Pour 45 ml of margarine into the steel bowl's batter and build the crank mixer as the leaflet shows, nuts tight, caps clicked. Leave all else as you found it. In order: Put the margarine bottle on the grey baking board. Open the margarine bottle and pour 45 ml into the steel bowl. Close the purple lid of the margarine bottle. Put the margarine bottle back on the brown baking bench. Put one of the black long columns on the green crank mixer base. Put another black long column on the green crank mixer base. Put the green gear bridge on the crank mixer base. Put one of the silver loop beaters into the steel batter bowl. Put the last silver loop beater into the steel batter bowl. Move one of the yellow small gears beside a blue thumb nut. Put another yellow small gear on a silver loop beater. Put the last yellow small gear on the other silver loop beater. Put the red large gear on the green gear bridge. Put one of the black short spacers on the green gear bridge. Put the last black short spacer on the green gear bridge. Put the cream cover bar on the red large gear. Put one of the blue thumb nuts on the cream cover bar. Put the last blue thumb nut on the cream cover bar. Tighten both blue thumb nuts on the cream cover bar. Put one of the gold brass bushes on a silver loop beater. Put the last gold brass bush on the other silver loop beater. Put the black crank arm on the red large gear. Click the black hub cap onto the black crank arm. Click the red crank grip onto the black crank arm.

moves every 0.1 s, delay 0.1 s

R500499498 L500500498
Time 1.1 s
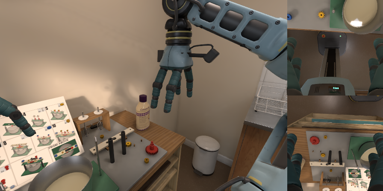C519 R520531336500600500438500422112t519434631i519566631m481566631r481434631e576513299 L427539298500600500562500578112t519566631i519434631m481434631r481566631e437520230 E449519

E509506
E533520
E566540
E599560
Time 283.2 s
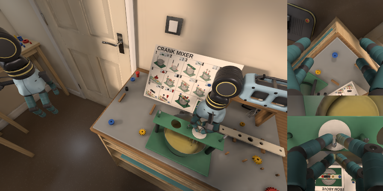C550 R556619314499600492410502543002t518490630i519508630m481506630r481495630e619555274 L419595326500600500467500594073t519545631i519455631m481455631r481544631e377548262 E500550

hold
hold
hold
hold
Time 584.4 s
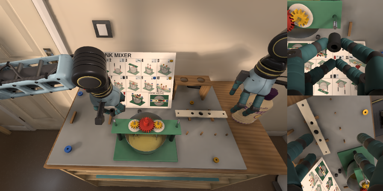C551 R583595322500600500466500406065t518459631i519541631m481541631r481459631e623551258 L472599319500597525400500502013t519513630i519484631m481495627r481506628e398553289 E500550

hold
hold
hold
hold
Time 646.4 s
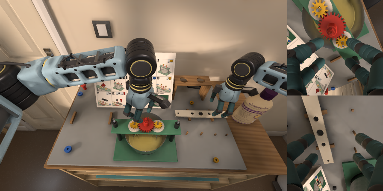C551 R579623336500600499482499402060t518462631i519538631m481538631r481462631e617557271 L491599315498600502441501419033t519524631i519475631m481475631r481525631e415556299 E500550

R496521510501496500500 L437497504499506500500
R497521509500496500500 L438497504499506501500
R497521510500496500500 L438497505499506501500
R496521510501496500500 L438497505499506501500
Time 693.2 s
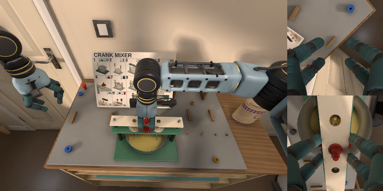C551 R502613313500600499498499400034t518475630i519525630m481525630r481475631e578555301 L418595322500600500423500436033t519524631i519475631m481475631r481525631e377554259 E500550

hold
hold
hold
hold
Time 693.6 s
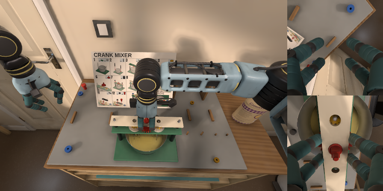C551 R502613313500600499498499400034t518475630i519525630m481525630r481475631e578555301 L418595322500600500423500436033t519524631i519475631m481475631r481525631e377554259 E500550

hold
hold
hold
hold
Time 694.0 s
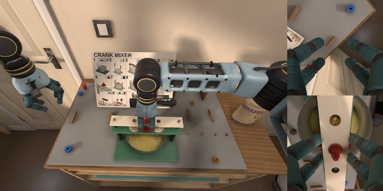C551 R502613313500600499498499400034t518475630i519525630m481525630r481475631e578555301 L418595322500600500423500436033t519524631i519475631m481475631r481525631e377554259 E500550

hold
hold
hold
hold
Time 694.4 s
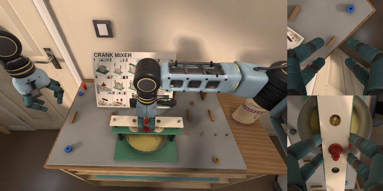C551 R502613313500600499498499400034t518475630i519525630m481525630r481475631e578555301 L418595322500600500423500436033t519524631i519475631m481475631r481525631e377554259 E500550

hold
Rt500518495i500468486m500469486r500531487
hold
hold
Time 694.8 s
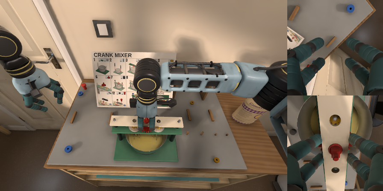C551 R502613313500600499497499400034t518475630i519525630m481525630r481475631e578555301 L418595322500600500423500436033t519524631i519475631m481475631r481525631e377554259 E500550

hold
hold
hold
hold
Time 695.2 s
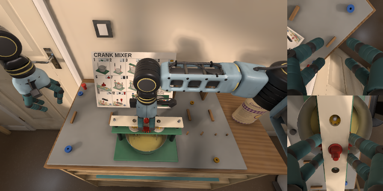C551 R502613313500600499497499400034t518475630i519525630m481525630r481475631e578555301 L418595322500600500423500436033t519524631i519475631m481475631r481525631e377554259 E500550

hold
hold
hold
hold
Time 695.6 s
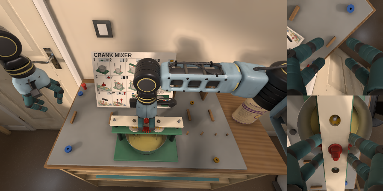C551 R502613313500600499497499400034t518475630i519525630m481525630r481475631e578555301 L418595322500600500423500436033t519524631i519475631m481475631r481525631e377554259 E500550

hold
hold
hold
hold
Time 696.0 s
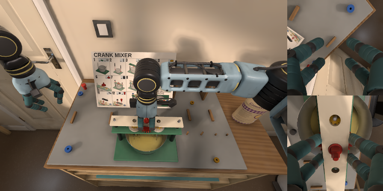C551 R502613313500600499497499400034t518475630i519525630m481525630r481475631e578555301 L418595322500600500423500436033t519524631i519475631m481475631r481525631e377554259 E500550

hold
hold
hold
hold
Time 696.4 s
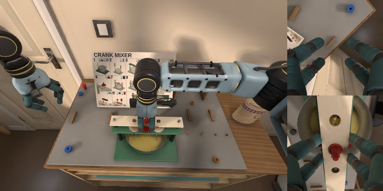C551 R502613313500600499497499400034t518475630i519525630m481525630r481475631e578555301 L418595322500600500423500436033t519524631i519475631m481475631r481525631e377554259 E500550

hold
hold
hold
hold
